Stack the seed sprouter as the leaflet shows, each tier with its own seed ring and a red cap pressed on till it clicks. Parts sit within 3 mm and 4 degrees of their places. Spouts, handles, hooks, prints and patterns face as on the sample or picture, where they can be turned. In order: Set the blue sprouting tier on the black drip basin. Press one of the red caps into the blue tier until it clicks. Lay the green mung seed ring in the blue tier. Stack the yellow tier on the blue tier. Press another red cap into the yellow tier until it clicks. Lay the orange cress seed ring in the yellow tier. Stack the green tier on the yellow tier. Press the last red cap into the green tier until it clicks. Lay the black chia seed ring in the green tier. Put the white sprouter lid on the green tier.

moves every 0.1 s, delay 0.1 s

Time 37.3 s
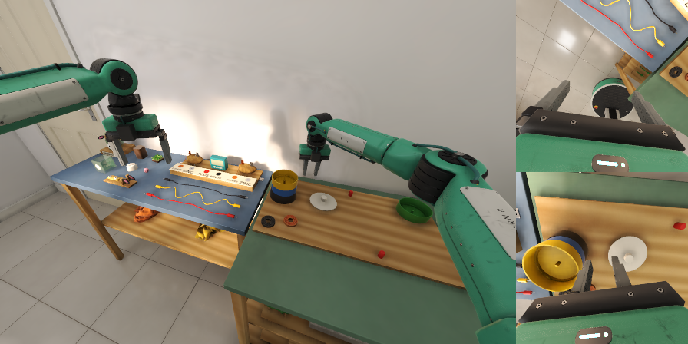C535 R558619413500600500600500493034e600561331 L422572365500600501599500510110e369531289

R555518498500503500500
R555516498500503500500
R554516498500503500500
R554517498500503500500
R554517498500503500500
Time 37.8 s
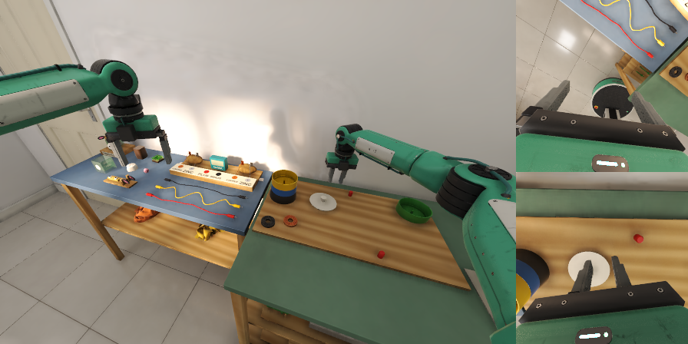C535 R587629413499600500599500488034e613565325 L422572365500600501599500511110e369531289

R547517499500503499500
R535518499
R520514499501501500500
R508507498501501500500
hold
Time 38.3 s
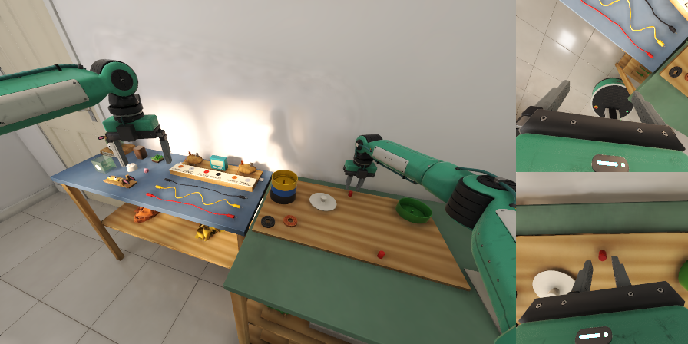C535 R606638413499600500599501484034e618570321 L422572365500600501599500511110e369531289

hold
R500498499
R500503499
R500510499
R499516499
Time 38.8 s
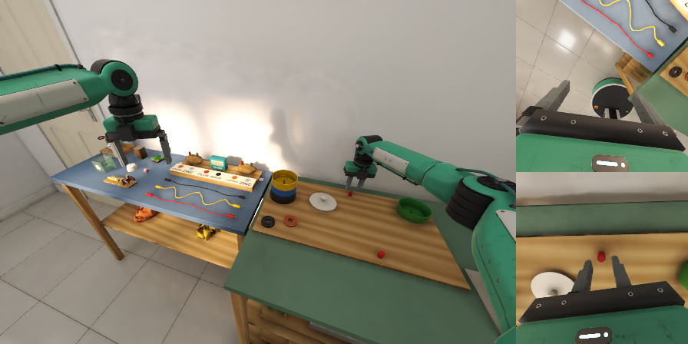C535 R606639413500600500599500484034e619570321 L422572365500600501599500511110e369531289

R499517499
R499513499
R500505499
hold
hold
